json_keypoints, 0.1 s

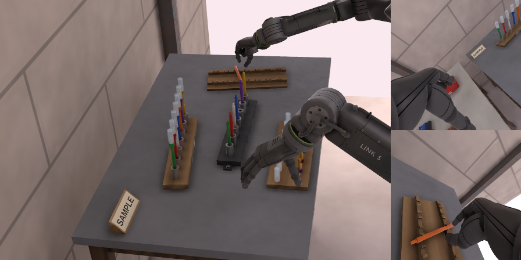R 588 -485 871, 20 -12 -97, 79 -56 23, 9, tips 13 24 104, 13 55 105, 5 37 62, -8 34 55, -18 32 50. L 363 437 1117, 0 0 -100, -100 0 0, 81, tips 13 10 103, 18 -89 104, 3 -90 105, -11 -90 102, -24 -88 86. Base. Camera 217 1435 1929, 23 -80 -56, -97 -22 -9
{"right": {"points": [564.3, -471.4, 987.8, 576.8, -477.2, 867.7, 599.9, -493.4, 874.3], "thumb": [12.7, 24.3, 104.3], "index": [12.5, 54.9, 105.3], "middle": [5.0, 36.9, 62.3], "ring": [-8.2, 34.1, 55.3], "little": [-18.1, 32.4, 49.5]}, "left": {"points": [363.6, 436.7, 1237.1, 313.1, 436.6, 1117.2, 413.7, 436.5, 1117.0], "thumb": [12.6, 10.4, 103.3], "index": [17.7, -89.1, 104.2], "middle": [3.4, -89.6, 105.2], "ring": [-10.5, -90.1, 102.1], "little": [-23.6, -87.9, 85.7]}, "base": [0.0, 0.0, 0.000]}

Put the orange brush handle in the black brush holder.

{"right": {"points": [572.7, -469.9, 987.7, 580.1, -485.4, 868.1, 605.7, -497.1, 874.7], "thumb": [12.0, 24.1, 104.3], "index": [12.3, 54.4, 105.2], "middle": [4.8, 37.2, 61.9], "ring": [-8.2, 34.1, 55.4], "little": [-17.9, 32.4, 49.6]}, "left": {"points": [363.4, 436.8, 1237.1, 313.0, 436.7, 1117.1, 413.6, 436.7, 1117.0]}, "base": [0.0, -0.1, 0.000]}
